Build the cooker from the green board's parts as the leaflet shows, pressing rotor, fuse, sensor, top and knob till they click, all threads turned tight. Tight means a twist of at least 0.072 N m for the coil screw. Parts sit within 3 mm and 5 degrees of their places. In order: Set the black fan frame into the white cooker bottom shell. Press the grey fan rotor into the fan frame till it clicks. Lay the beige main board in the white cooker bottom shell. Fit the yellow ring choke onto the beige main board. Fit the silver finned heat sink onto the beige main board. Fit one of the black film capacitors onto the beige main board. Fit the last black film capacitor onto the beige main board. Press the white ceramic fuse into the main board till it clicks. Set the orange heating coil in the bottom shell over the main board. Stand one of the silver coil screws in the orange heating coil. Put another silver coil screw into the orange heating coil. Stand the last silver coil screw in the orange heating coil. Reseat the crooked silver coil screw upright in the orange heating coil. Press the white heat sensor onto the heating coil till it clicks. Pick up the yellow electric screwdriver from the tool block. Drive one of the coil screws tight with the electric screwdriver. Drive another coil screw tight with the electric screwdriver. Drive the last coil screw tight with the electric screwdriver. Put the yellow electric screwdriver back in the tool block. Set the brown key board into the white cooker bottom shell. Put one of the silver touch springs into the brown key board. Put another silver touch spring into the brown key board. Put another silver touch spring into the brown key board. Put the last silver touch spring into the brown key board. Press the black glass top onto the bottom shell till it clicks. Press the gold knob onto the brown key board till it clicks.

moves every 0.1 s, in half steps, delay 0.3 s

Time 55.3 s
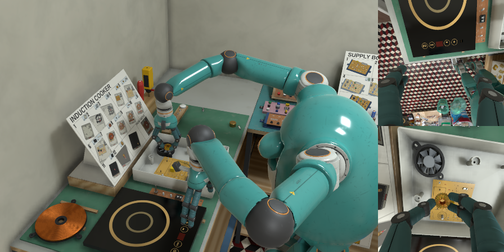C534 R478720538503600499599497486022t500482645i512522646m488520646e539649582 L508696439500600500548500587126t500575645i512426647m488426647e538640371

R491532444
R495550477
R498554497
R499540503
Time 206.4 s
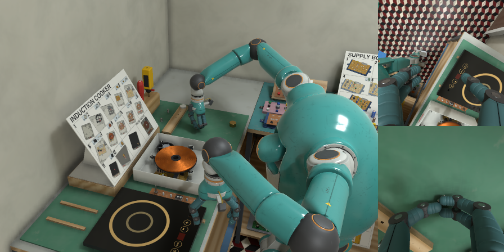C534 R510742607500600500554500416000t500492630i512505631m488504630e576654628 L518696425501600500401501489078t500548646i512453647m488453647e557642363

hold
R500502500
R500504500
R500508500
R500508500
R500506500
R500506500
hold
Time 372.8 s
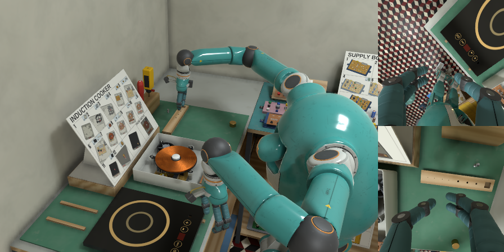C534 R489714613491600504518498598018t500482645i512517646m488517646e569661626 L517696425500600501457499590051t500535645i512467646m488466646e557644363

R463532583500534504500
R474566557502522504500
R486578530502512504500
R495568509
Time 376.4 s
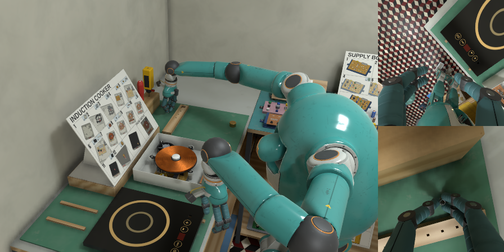C534 R475740644489599508555500584001t500490645i512509647m488508647e552675614 L517696425500600501457499590051t500535645i512467646m488466646e557644363

R501402493
R501404478500488500500
R502420454499472498500
R503446429500452496500t500504499i500497499m500495498
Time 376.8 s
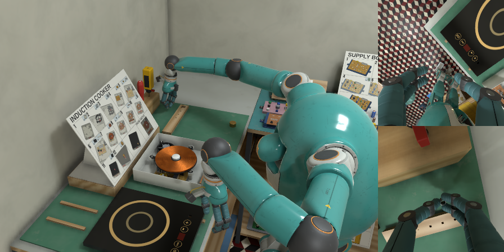C534 R474731644489599508555500583000t500491645i512508646m488509647e552670615 L517696425500600501457499590051t500535645i512467646m488466646e557644363

R504472407500436496500
R508490395498428496500
R516500393498428496500
R523502395498432496500
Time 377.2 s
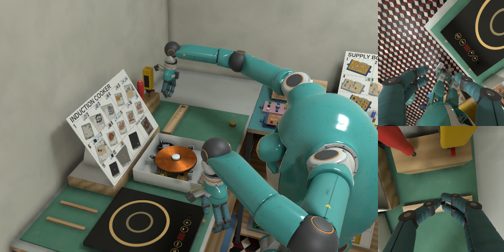C534 R475714632488599505532499595000t500491645i512508646m488509647e556663619 L517696425500600501457499590051t500535645i512467646m488466646e557644363

R531500394500438496500
R537500398501440497500
R542502400501442497500
R548502402500444496500
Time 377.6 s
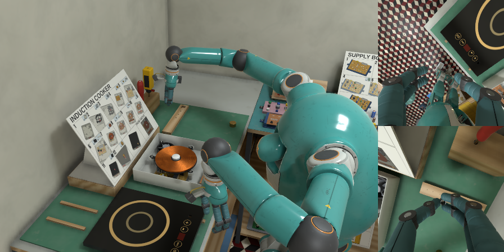C534 R478713612490599499486499599000t500491646i512508646m488508647e559663620 L517696425500600501457499590051t500535645i512467646m488466646e557644363

R552502402500444496500
R555502403499448498500
R558502406499452498500
R562500409501456497500
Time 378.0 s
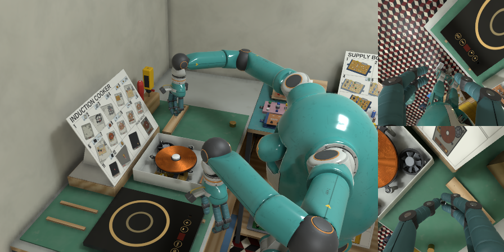C534 R487713590493600497445499584000t500491646i512508646m488508647e561663621 L517696425500600501457499590051t500535645i512467646m488466646e557644363

R564500410501458497500
R566500414501458497500
R568502415501458497500
R568502415501458497500
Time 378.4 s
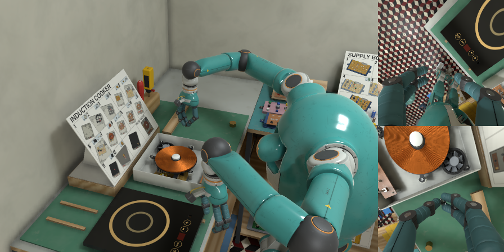C534 R500713570495600495419499558000t500491646i512508646m488508647e560664621 L517696425500600500457499590051t500535645i512467646m488466646e557644363

R567504418501456497500e463508474
R561510424501460497500e462510471
R551518435499468498500
R535530455500480500500
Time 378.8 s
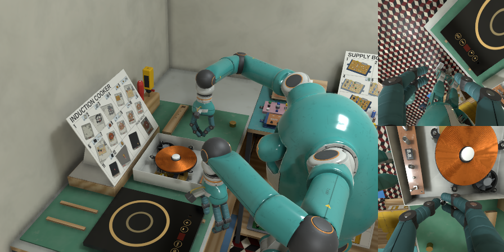C534 R517713549498600495403499526000t500491646i512508646m488508647e553666616 L517696425500600500457499590051t500535645i512467646m488466646e557644363

R521548474
R511548489499498498500
R503536497
R498520501
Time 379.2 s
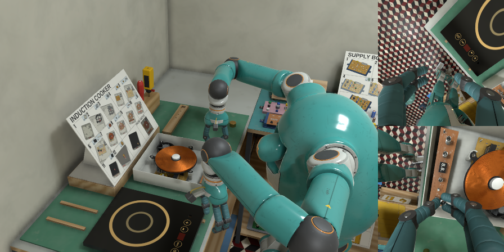C534 R526717537499600496400499506000t500491646i512508646m488508647e548670611 L517696425500600501457499590051t500535645i512467646m488466646e557644363

R500510500
R500504500
hold
hold
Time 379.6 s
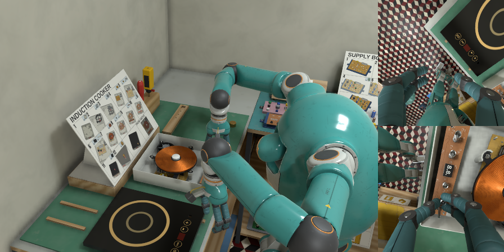C534 R527725536500600496400500505000t500491646i512508646m488508647e548675611 L517696425500600501457499590051t500535645i512467646m488466646e557644363

R500500500
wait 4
R503502501
R503506501
R500510500
R500512500
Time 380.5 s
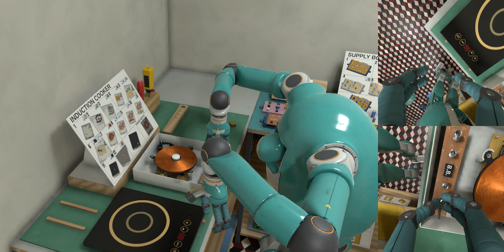C534 R527726536500600496400500505000t500491646i512508646m488508647e548675611 L517696425500600501457499590051t500535645i512467646m488466646e557644363

R500512500
R500510500
R500510500
R500510500
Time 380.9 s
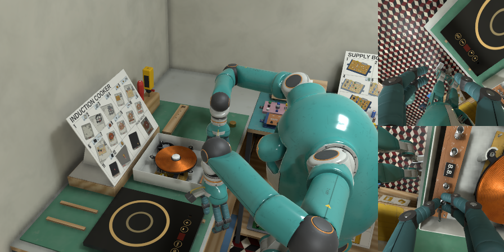C534 R528728536500600496400500505000t500491646i512508646m488508647e548676611 L517696425500600501457499590051t500535645i512467646m488466646e557644363

R500508500
hold
R500500500
hold
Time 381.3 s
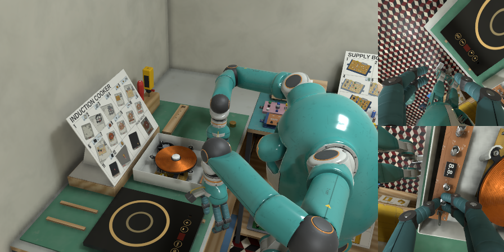C534 R528730536500600496400500505000t500491646i512508646m488508647e549677611 L517696425500600501457499590051t500535645i512467646m488466646e557644363

hold
hold
hold
hold
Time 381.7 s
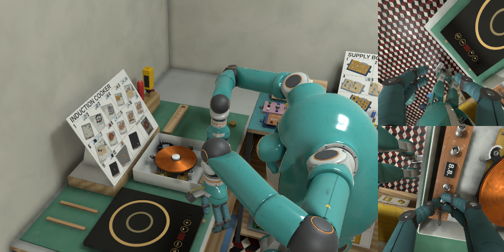C534 R528730536500600496400500505000t500491646i512508646m488508646e549677611 L517696425500600501457499590051t500535645i512467646m488466646e557644363

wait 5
Rm500497499 L496502500500498500500t500501500i500499500m500499500
Rt500500499i500501500m500501500 L473514498502492499500t500509500i500490500m500491500
Rt500485501i500516502m500516501 L444528495504482498500
Rt500470501i500526501m500526501 L419542493504474498500t500508500i500492500
Rt500467500i500531500m500532500 L403548491504470498500
Rt500475499i500524499 L397552491505468496500
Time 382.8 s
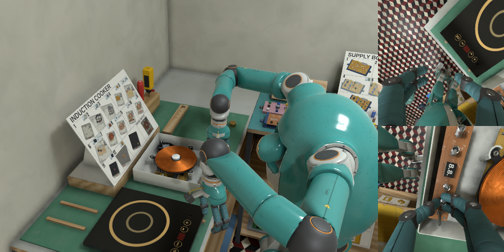C534 R528730536500600496400500505000t500491646i512508646m488509647e549677611 L514697425500600501455499589055t500536645i512465647m488465646e556645363

Rt500476499 L394554490505466496500
R512498497t500475499 L394554490504464498500
R510490498t500475499 L395552492504464498500
R501466497502500499500t500477499 L395552492504466498500
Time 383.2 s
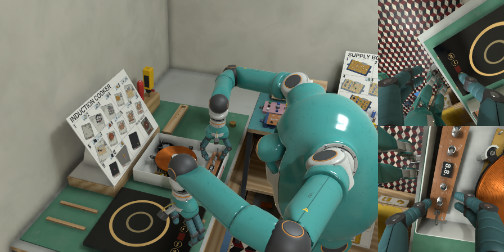C534 R526730536499600496400499506048t500472645i512537647m488538647e548677611 L494706424502600505437497577069t500544645i512457647m488458646e546653368

R486446497502504499500t500482499 L395550492503468497500
R456450493499528498500t500485499 L406548492503470497500
R423470493497556497500t500505501 L422546494504472498500
R398488491496576495500t500512502 L450538495
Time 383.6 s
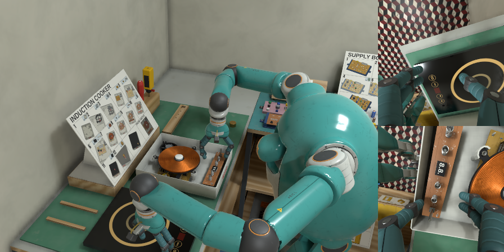C534 R526726536500600496400500506071t500455644i512543647m488543647e548675610 L472718422504599510419497558070t500544645i512457647m488458646e533662378

R385496490497586497500t500513502 L478528499501494502500
R382500487497590497500 L493516499
R385500483497592497500
R393502478497592497500 L498502501
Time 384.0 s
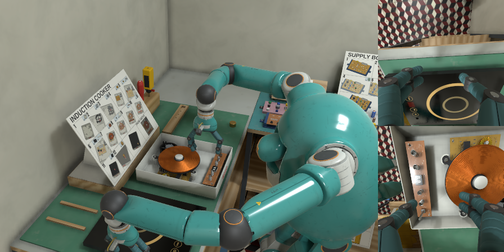C534 R512719534501600495408503540078t500448645i512543647m488543647e542672605 L455728421505599514410499543070t500544645i512457647m488458646e524668391

R405502475497594497500
R420504471494594496500
R433502465494594496500
R448502459495592493500
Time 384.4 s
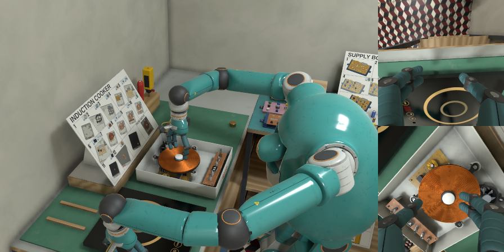C534 R488719530500600493454506588070t500455646i512543647m488543647e533673594 L454730420504599514409498542070t500544645i512457647m488458646e523669392

R460502456495592493500
R475504452495594493500
R486502447495594493500
R499502442494592492500
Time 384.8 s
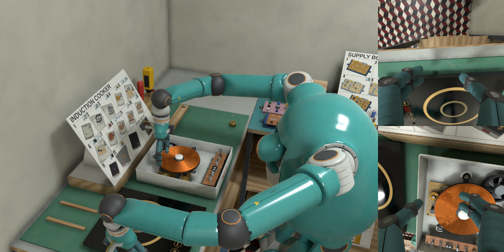C534 R472720522499600490530509595070t500455646i512543647m488543647e526673578 L454730421504599514409498542070t500544645i512457647m488458646e523669392

R513502438492592490500
R524504438492594490500
R528504438494592490500
R526504443494584490500e498522470
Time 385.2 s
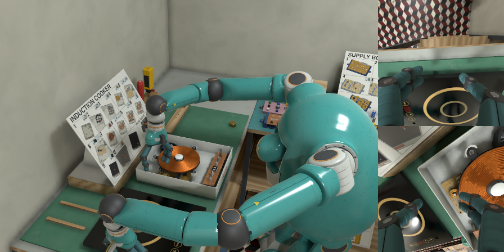C534 R470721512498599489579509561070t500455646i512543647m488543647e524674571 L454730421504599514409498542070t500544645i512457647m488458646e523669392

R523508451494572492500
R517516469498544494500
R510520483499516498500
R504516494
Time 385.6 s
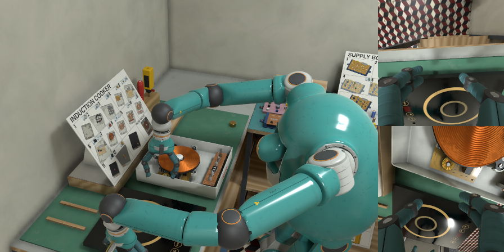C534 R476722497496599486600503493070t500455646i512543647m488543647e524679564 L454730421504599514409498542070t500544645i512457647m488458646e523669392

R501508497
hold
hold
hold
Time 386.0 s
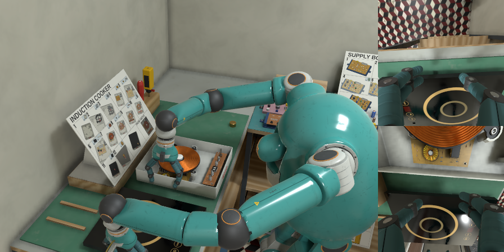C534 R478725494495599486598502480070t500455646i512543647m488543647e524681563 L454730421504599514409498542070t500544645i512457647m488458646e523669392

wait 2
R499524498 L497514503499502498500
R499550498 L496528506
R497558499502498499500 L496536506
R497550497 L499528503498500501500
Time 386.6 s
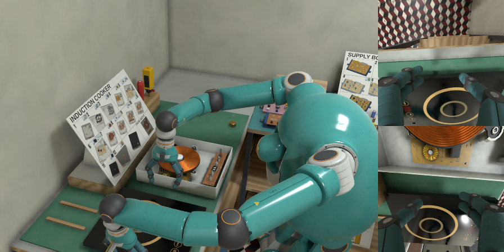C534 R478725494495599486598502480070t500455646i512543647m488543647e524681562 L454730421504599514409498542070t500544645i512457647m488458646e523669392

R498542496 L502520504
R499534498 L502512506
R499522498
R498514494 L501502502
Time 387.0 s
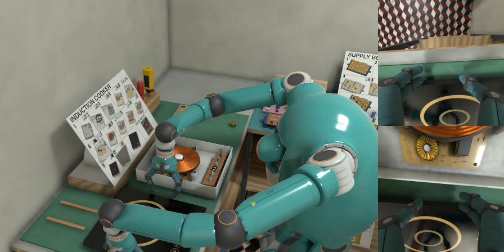C534 R478737493496599487598502481070t500455646i512543647m488543647e525686561 L454736422505599513410499543070t500544645i512457647m488458646e522672394

R498508496
hold
hold
hold
